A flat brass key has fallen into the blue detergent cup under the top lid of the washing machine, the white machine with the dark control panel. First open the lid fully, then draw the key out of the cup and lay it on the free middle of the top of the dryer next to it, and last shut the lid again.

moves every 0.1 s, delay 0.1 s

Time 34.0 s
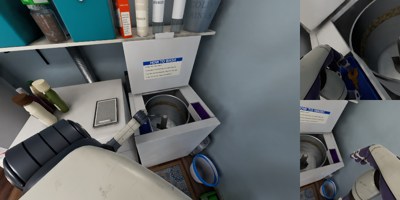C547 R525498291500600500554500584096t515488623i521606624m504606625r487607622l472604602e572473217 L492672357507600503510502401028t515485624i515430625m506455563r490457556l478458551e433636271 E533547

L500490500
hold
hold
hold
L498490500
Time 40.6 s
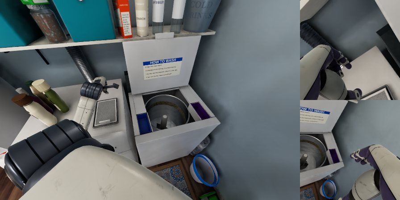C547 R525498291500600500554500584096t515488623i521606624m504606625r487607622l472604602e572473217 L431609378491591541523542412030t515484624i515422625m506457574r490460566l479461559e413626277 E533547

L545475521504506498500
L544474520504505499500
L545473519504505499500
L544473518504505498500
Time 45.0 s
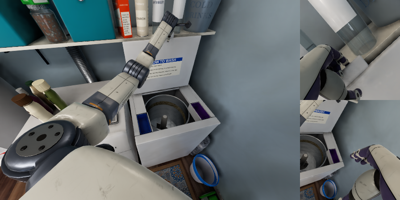C547 R525498291500600500554500584096t515488623i521606624m504606625r487607622l472604602e572473217 L534554451506584553491554416031t515484624i515420626m506457574r490460566l479461560e486562344 E533547

L509498463501503500500i500504500e491530498
L512499454501504500500i501505500
L514501447501504500500i501506499
L515505444502504500500i501507499
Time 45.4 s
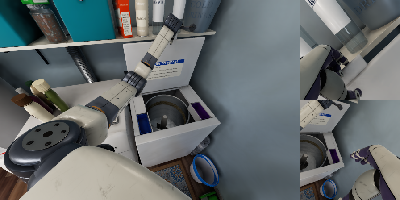C547 R525498291500600500554500584096t515488623i521606624m504606625r487607622l472604602e573473217 L538554435508583554488555417032t515484624i515419626m506456574r490460566l479461560e483574342 E533547

L514509444504504500500
L514512446505504500500i500505500
L513515447505504499500
L513518447506504499500e493533484
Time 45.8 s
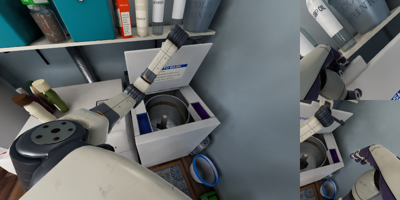C547 R525498291500600500554500584096t515488623i521606624m504606625r487607622l472604602e572473217 L542557416511580558484560421030t515484624i515423625m506456574r490460566l479461560e480590338 E533547

L513520448506504499500i501501500e492532483
L512522449506503499500e493531481
L512525450506503498500i500498500e493531479
L512528451506504498500i499497500
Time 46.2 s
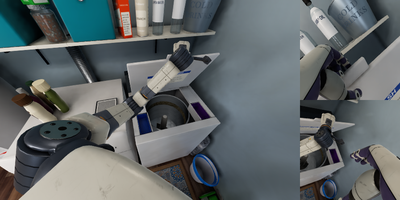C547 R525498291500600500554500584096t515488623i521606624m504606625r487607622l472604602e572473217 L548566392517574565482568429028t515484624i516426625m506457574r490460566l479461560e477603331 E533547

L511530454506504499500
L510532456506503499500
L509534457506503498500t499496500
L508536458506504498500
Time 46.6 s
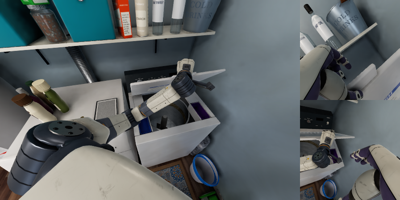C547 R525498291500600500554500584096t515488623i521606624m504606625r487607622l472604602e572473217 L553578372522568570480574435033t516487624i515423625m506457574r490460566l479461560e473616321 E533547

L507538459507504498500t498495500e480523474
L507540462507504498500t498494500e479520475
L507543464507504498500t497493500e479519474
L506544467506503498500t497492499e479516474
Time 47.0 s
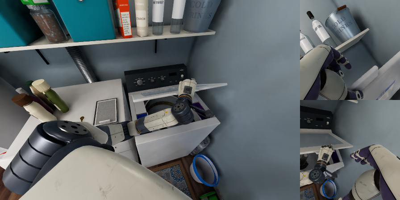C547 R525498291500600500554500584096t515488623i521606624m504606625r487607622l472604602e572473217 L556594356528560574479580443033t516488625i515423625m506457574r490460566l479461560e466626309 E533547

L506546469506503498500e480513476
L505547471505504498500t497492499e481511478
L504550473504504499500t498492499e483509480
L504550475503504499500e486507483
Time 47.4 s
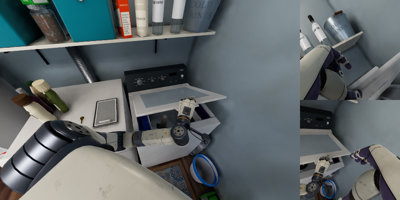C547 R525498291500600500554500584096t515488623i521606624m504606625r487607622l472604602e572473217 L559614343534554577479584450031t515486625i515423625m506457574r490460566l479461560e457632299 E533547

L504550476503504499500t498492499e489505485
L503551478502504499500e492505487
L502551481502504499500e495504490
L502550484502503499500e498503492
